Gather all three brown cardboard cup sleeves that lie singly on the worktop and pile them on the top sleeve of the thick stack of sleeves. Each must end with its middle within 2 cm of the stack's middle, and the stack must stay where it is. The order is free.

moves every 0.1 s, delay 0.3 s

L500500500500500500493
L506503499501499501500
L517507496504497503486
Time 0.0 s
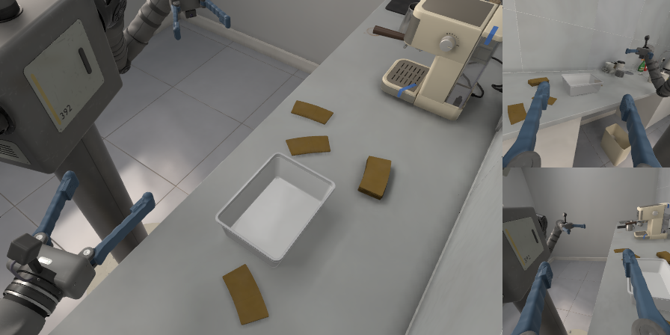C552 R442622332529507595596501471124e371681287 L466635467538507408408501462124e383687509

L531513493507494506500
L543518490510492509493
L552522488512489511500
L559525487514487513494e538485530
L563527486515486514500e545482532
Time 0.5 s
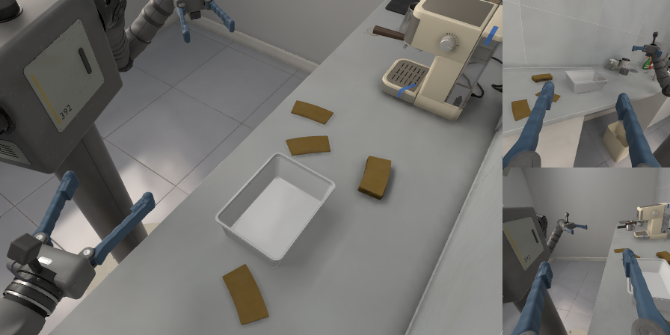C552 R442622332529507595596501471124e371681287 L472638466541512410409499458105e385687511

L564527486516486514493e552477533
L565528487516486514500e558471533
L565527487517485514493e563466532
L566528487516485514500
L565527486516485514496
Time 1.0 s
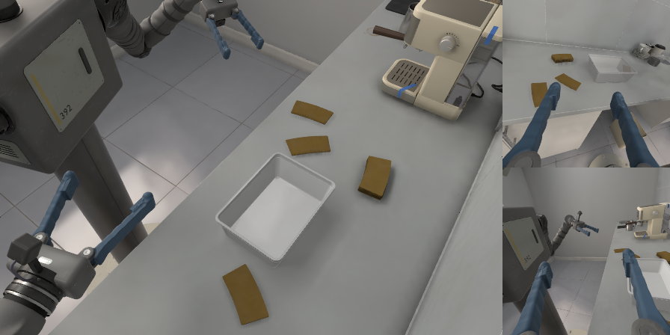C552 R442622332529507596596501471124e371681287 L496648461549537421417492444090e400681522

L565528487516485514500
L564529488517485514500e577451508
L562532490517485513500e575458496
L559535492517486513500e571469483
L552538494516486512500
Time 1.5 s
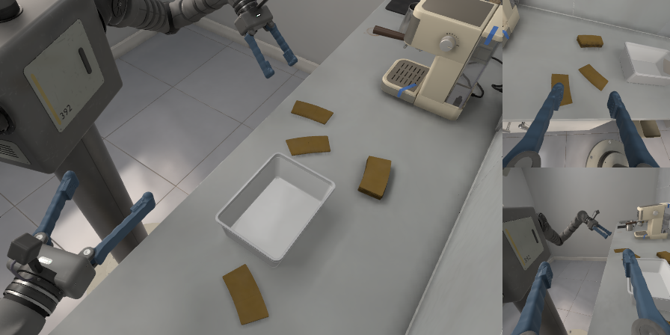C552 R442622332529507596596501471124e371681287 L521659455552562441431490428079e427665534

L543540495514487511500
L530541496512489510500
L519540497511491509500e527494481
L510536499509493507500e519491490
L504530500507494506500e513488496
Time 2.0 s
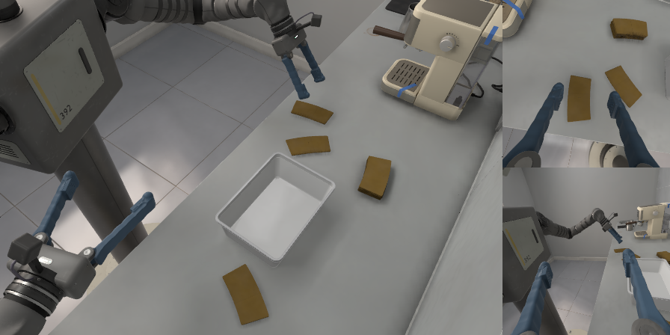C552 R442622332529507596596501471124e371681287 L542674451547581465446495416079e454654528

L501522501e507491499
Le504494500
L500506501501499501500
hold
L500501500
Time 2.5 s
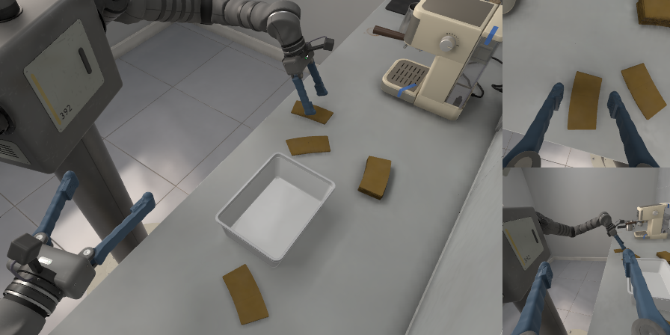C552 R442622332529507596596501471124e371681287 L546686451542588478454500411079e462651523

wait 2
L500501499
L500503498
L500505498
L500506497
L500506497
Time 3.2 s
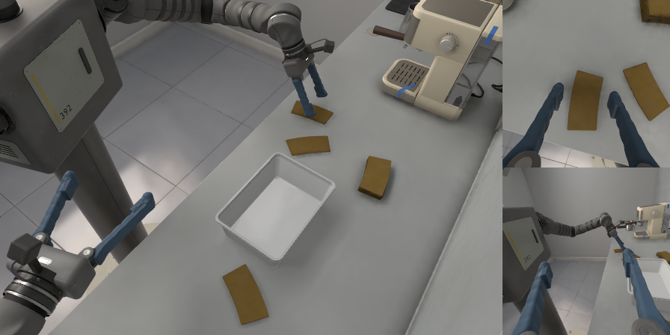C552 R442622332529507595596501471124e371681287 L546687451541588479454500411079e463650523

L500506497
L500507497
L500507497
L500507497
L500507498
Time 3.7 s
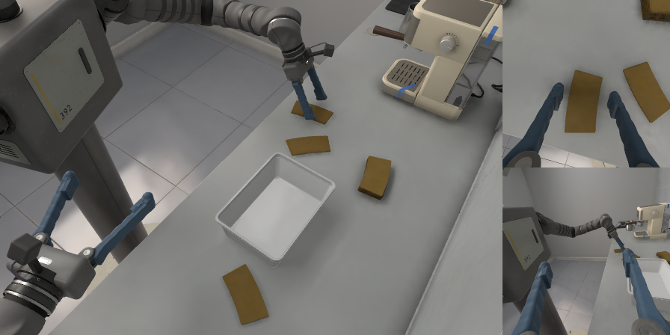C552 R442622332529507595596501471124e371681287 L546689450541589479454500411079e463651523

L500507499
L500506500
L500506500
L500505500
L500505500
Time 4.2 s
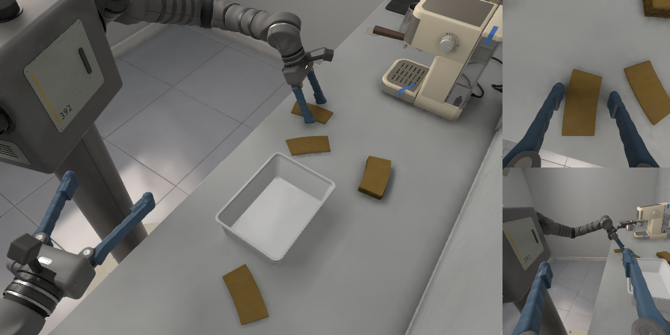C552 R442622332529507595596501471124e371681287 L546692449541589479454500411079e462653522

L500500500
hold
hold
hold
hold
hold
L500500500500500500474
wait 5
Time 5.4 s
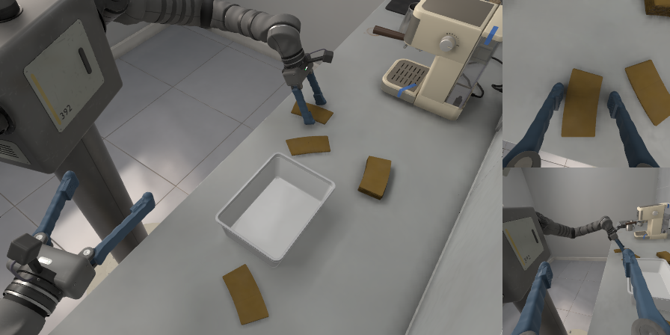C552 R442622332529507595596501471124e371681287 L546693449541589479454500411079e462653522

L500500500
L500497500
L500493500500500500495
L500485500
L500480500
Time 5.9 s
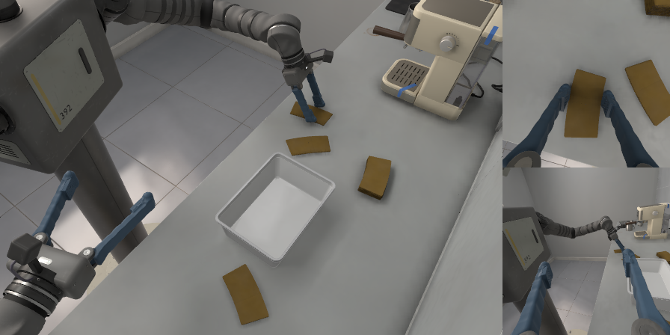C552 R442622332529507595596501471124e371681287 L546693449541589479454500411056e462653522

L500476500
L500476500
L500482500
hold
hold
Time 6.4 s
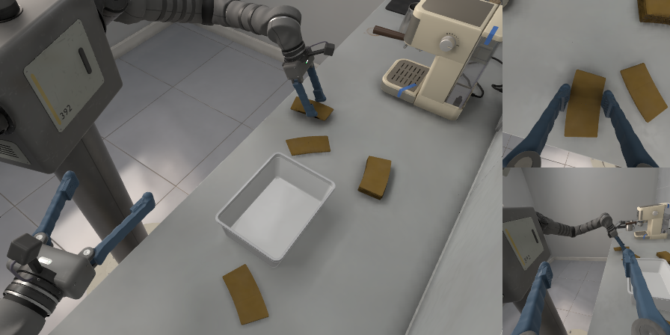C552 R442622332529507595596501471124e371681287 L546687449542588479454500411056e464650522

hold
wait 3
L504492494500497500500
L508484488500493500500e517488490
L514478476500488500500e529481480
L520476466500483500500e538475470
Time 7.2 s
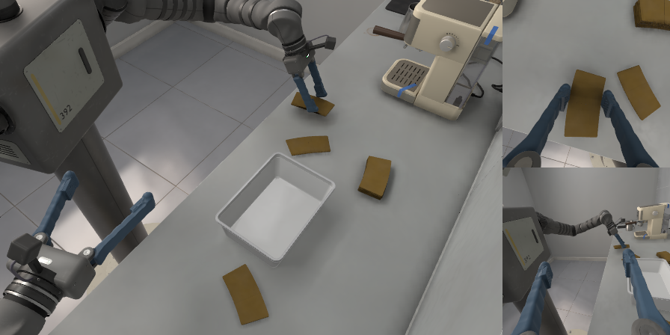C552 R442622332529507595596501471124e371681287 L546683449541589479454500411056e465648522

L525480456500480500500e544472458
L530484450500478500500e546469449
L532489446500477499500e545466442
L533493444500476499500e542464436
L533496444501476499500e537462431
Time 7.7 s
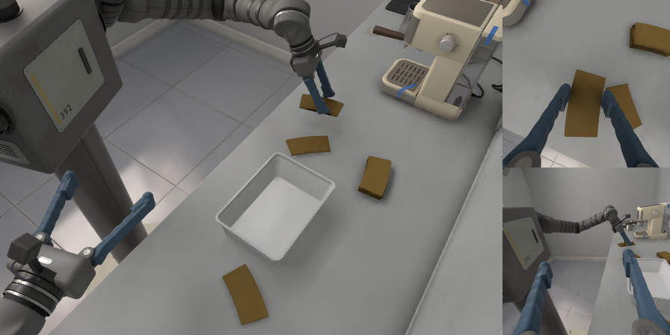C552 R442622332529507596596501471124e371681287 L552676439544589486470500405056e476642514

L533498444501476499500e532462425
L533499444500476499500e526462420
L533500443500476499500e519464414
L532503445500477499500e511469409
L530506448500478499500e502476406
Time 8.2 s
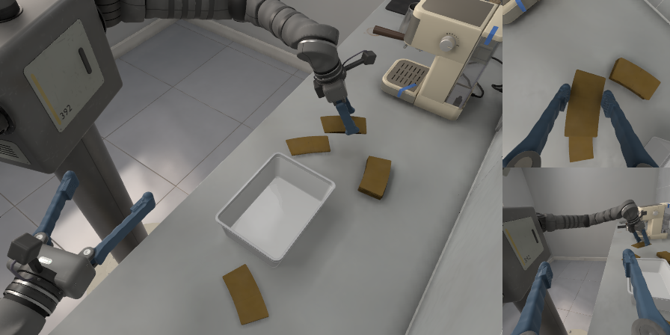C552 R442622332529507596596501471124e371681287 L565674418546589501502500400056e492628488

L526511455500481498500e494485408
L521515462500483499500e487493415
L513513475e488498441
L506508487499494499500
L502504495
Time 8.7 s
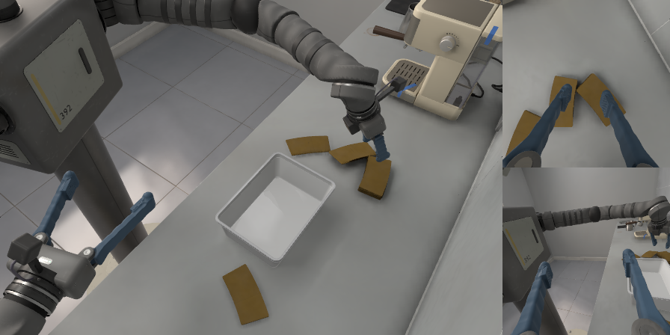C552 R442622332529507596596501471124e371681287 L577675397543589516533501405052e497616452

hold
hold
hold
L497492505500501500508
L493484511500501500515e507483526
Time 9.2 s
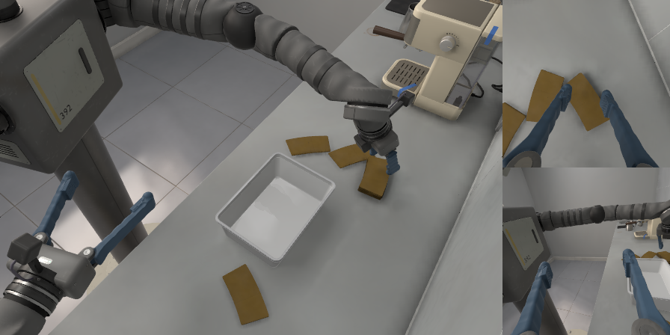C552 R442622332529507596596501471124e371681287 L581678391542589520542500409052e494615437

L486479521500502499500e510477545
L479481530500503499516
L473489538500503500500
L470498542500503500505
L473511537501503500500
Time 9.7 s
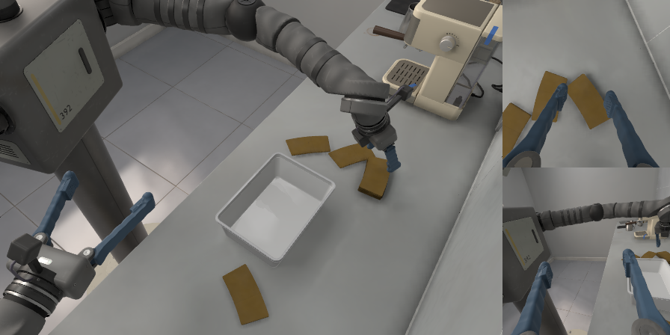C552 R442622332529507595596501471124e371681287 L579675393543588519541500409067e496611444

L478521530501503500500
L485529519
L492531511500502501500
L496528505500502501500
L499523502
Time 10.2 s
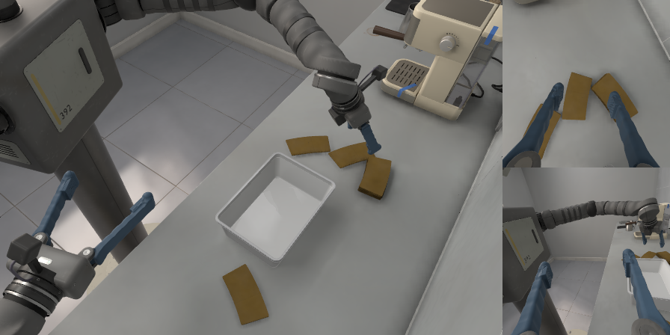C552 R442622332529507595596501471124e371681287 L569674407546587518537500407079e497608468

L499515501500501500500
hold
L500503500
hold
hold
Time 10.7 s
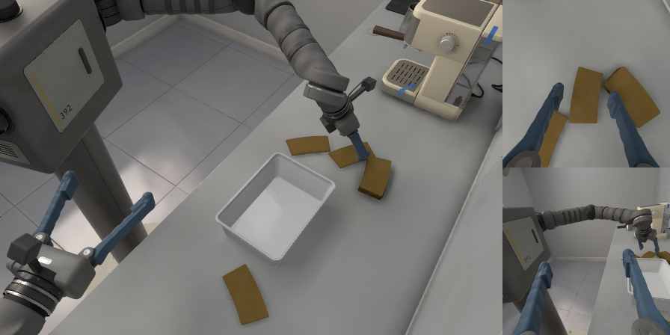C552 R442622332529507595596501471124e371681287 L567685410545587517535500406079e497613471

hold
L500506499500500500493
L501511499
L501516499
L501517499
L500515499
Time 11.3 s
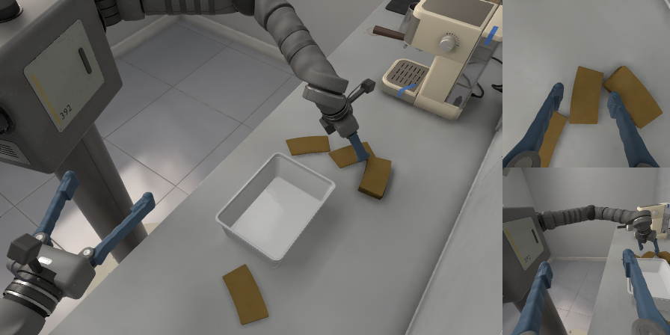C552 R442622332529507595596501471124e371681287 L567686410546587517534500406079e497614471

L500512499
L500509500
L500507500
Le500498499
hold
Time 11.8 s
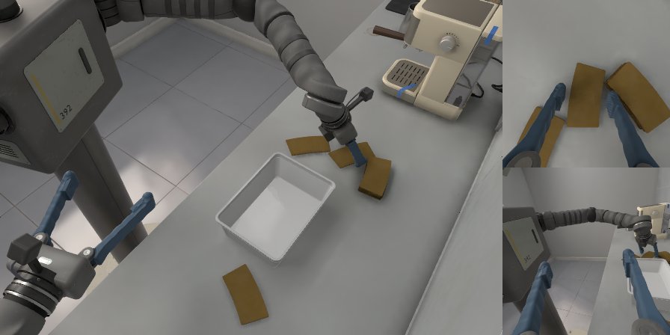C552 R442622332529507595596501471124e371681287 L567692410546587517534500406072e497618470

hold
L500502500500500500490
L500502500500500500490
L500502500500500500490
hold
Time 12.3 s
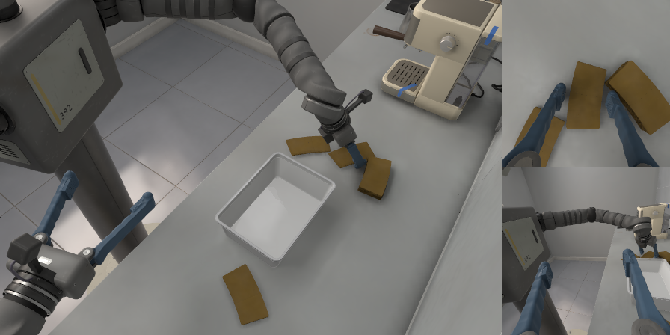C552 R442622332529507595596501471124e371681287 L567693410546587517534500406073e497617470

L500502500500500500489
hold
hold
hold
hold
hold
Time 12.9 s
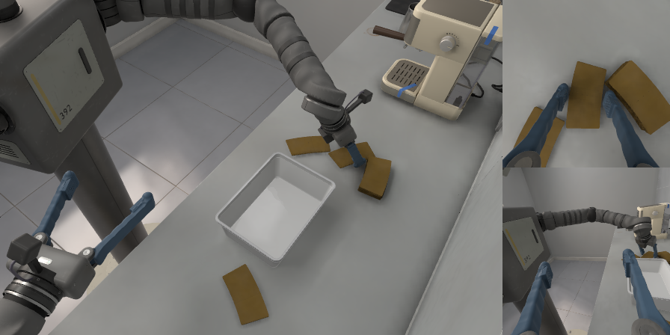C552 R442622332529507595596501471124e371681287 L567693410546587517534500406063e497617470

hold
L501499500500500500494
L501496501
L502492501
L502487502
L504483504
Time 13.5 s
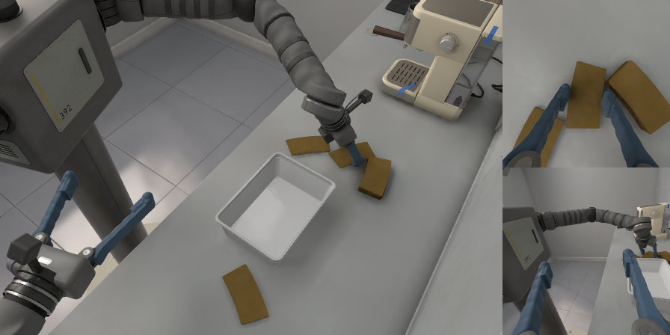C552 R442622332529507595596501471124e371681287 L567693410546587517534500406057e497617470

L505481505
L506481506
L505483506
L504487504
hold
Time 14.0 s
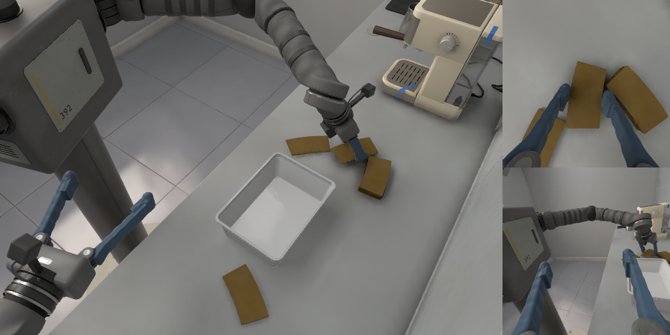C552 R442622332529507595596501471124e371681287 L568688411546587517534500406058e497615471

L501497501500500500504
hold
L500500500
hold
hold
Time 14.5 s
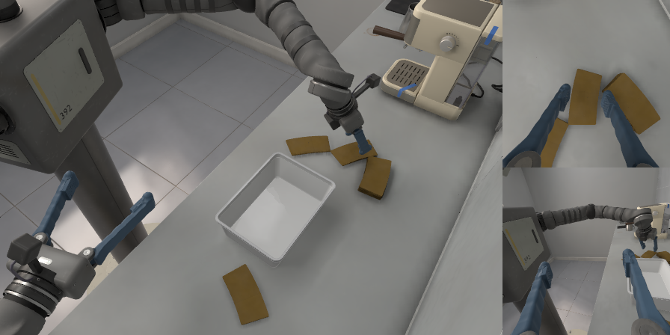C552 R442622332529507595596501471124e371681287 L569683412546587517534500406052e497612472

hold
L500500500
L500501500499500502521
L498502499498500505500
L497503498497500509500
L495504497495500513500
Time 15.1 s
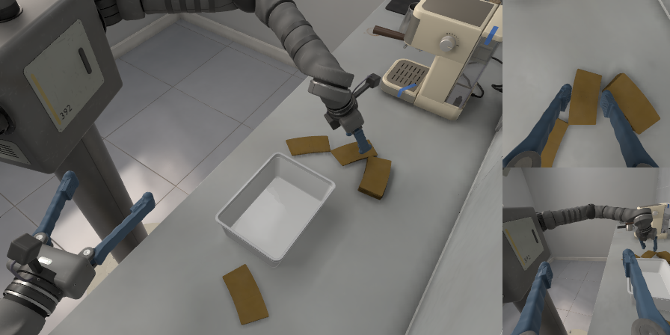C552 R442622332529507595596501471124e371681287 L569683412546587517534500406058e497612472

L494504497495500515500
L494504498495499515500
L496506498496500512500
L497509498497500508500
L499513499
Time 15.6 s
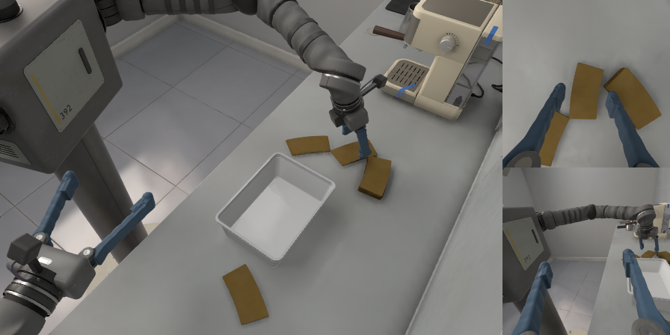C552 R442622332529507595596501471124e371681287 L568685411533594512535500406073e497613470

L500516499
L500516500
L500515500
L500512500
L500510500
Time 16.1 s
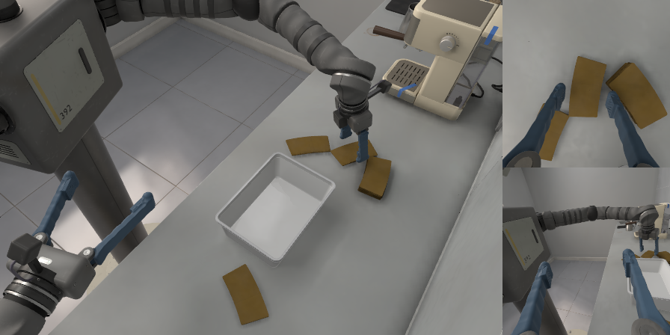C552 R442622332529507595596501471124e371681287 L567689411524597509535500406073e497615468

L500508500
L500506500
L500504500
hold
L500503500500500500490
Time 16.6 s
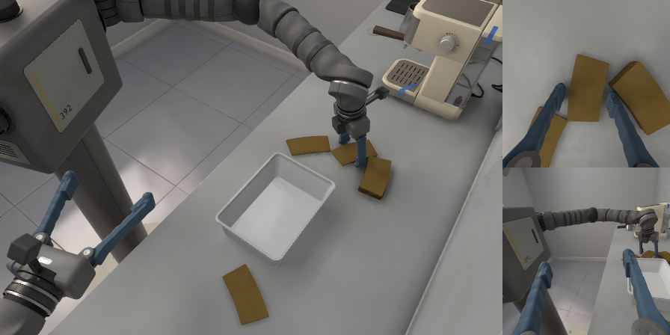C552 R442622332529507595596501471124e371681287 L567694411524597509535500406073e497618467

L500503500500500500490
L500503500500500500490
hold
L500503500500500500490
hold
hold
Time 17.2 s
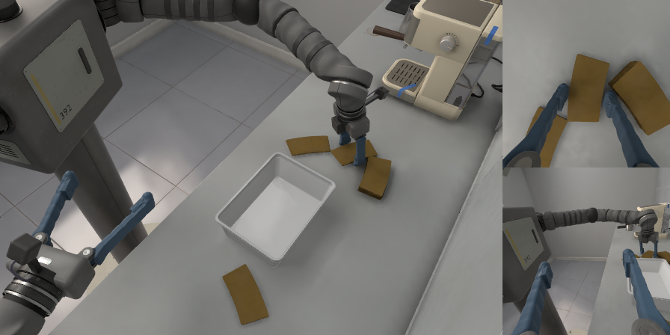C552 R442622332529507595596501471124e371681287 L567694411524597509535500406064e497618467

hold
hold
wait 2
L500503500500500500495
hold
hold
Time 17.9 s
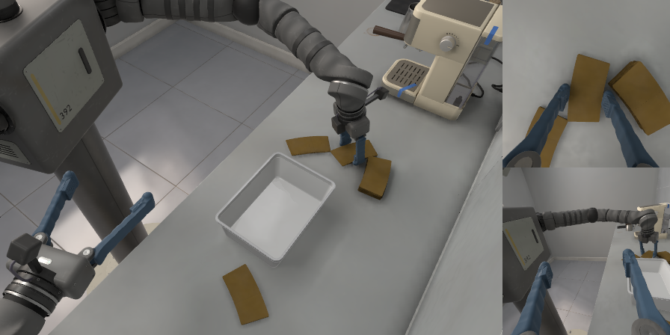C552 R442622332529507595596501471124e371681287 L567694411524597509535500406058e497618467

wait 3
L500499501
L500495501
L501487501
L502479501
L502474501
L501474501
L501480501
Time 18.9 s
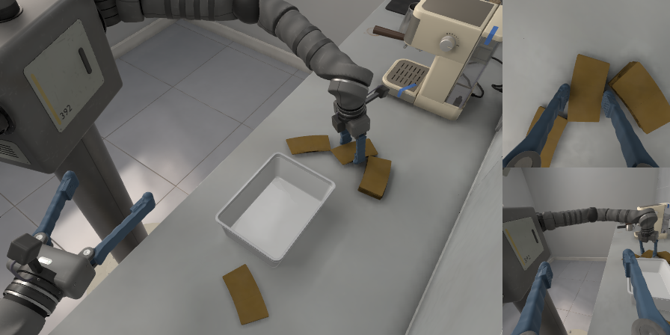C552 R442622332529507595596501471124e371681287 L567692411524597509535500406058e497617468

hold
hold
hold
hold
hold
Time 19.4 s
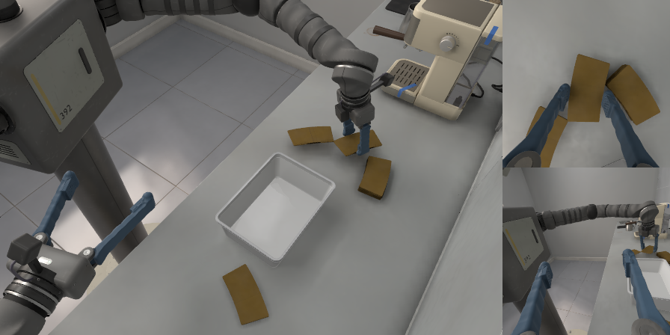C552 R442622332529507595596501471124e371681287 L568684412524597509535500406058e497612469

hold
hold
hold
hold
hold
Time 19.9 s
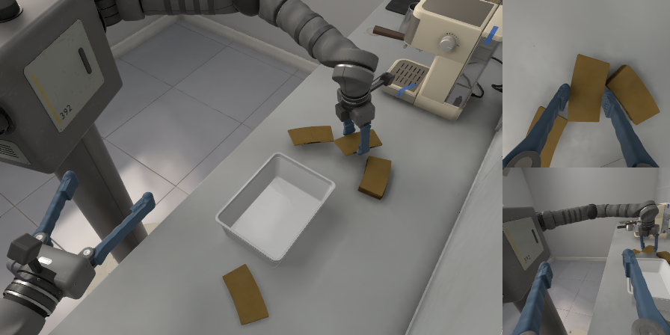C552 R442622332529507595596501471124e371681287 L568684412524597509535500406058e497612469

hold
hold
L502492495500499499500
L505484488501498498500
L509477476501497497500
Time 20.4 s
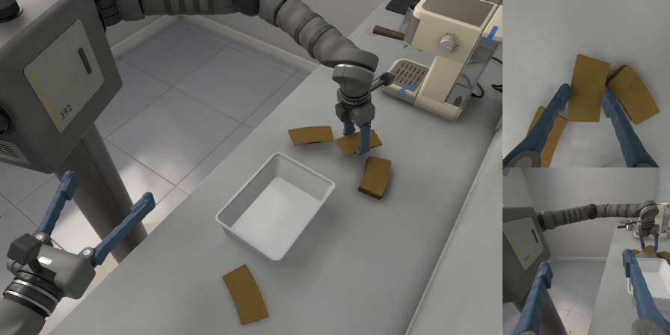C552 R442622332529507595596501471124e371681287 L568684411524597509535500406058e497612469

L513478466502496497500
L516484458502495496500
L517492454502495496500
L516503456502495495500
L514512462502496495500
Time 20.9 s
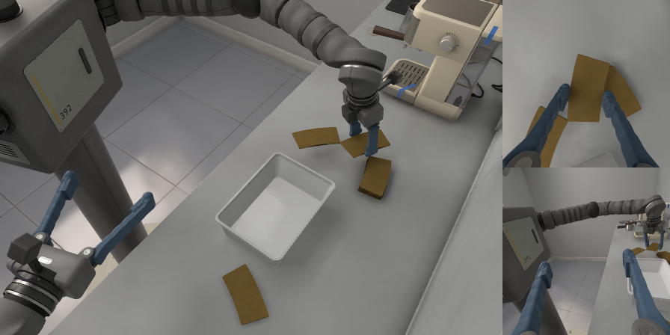C552 R442622332529507596596501471124e371681287 L571677404526596511538500407058e498609461

L510520473501497496500
L506524484501498497500
L503524492
L502520497
L501515498
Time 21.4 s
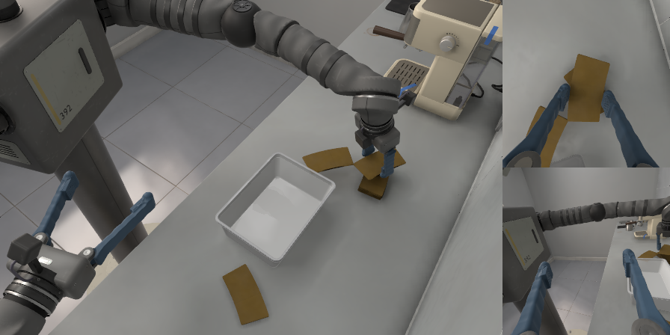C552 R442622332529507596596501471124e371681287 L576680389530594515543500410058e493612434

L501510500500500500521
hold
hold
L500501500
hold
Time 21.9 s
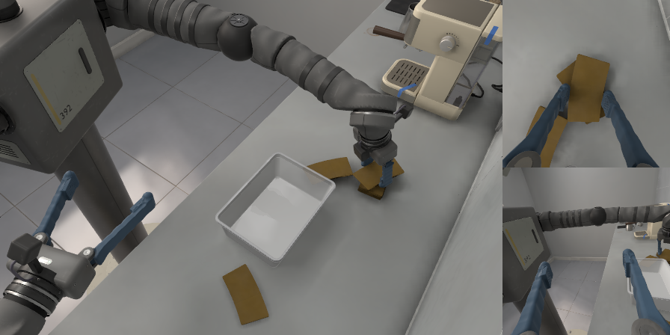C552 R442622332529507595596501471124e371681287 L577687388531594515544500410058e491617429

hold
hold
hold
hold
hold
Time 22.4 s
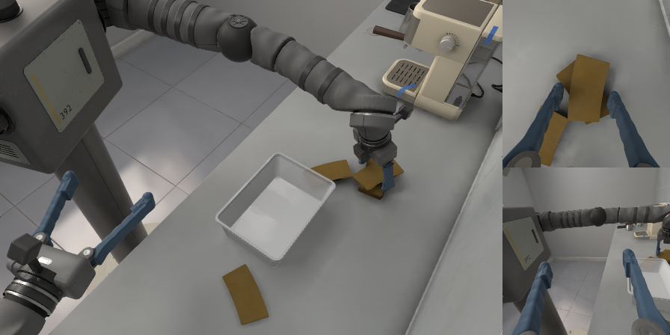C552 R442622332529507595596501471124e371681287 L577687388531594515544500410079e491617428

hold
hold
hold
hold
hold
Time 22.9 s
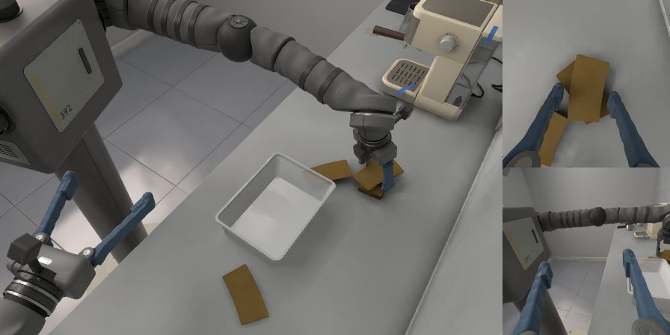C552 R442622332529507595596501471124e371681287 L577687388531594515544500410079e491617428

hold
hold
hold
hold
hold
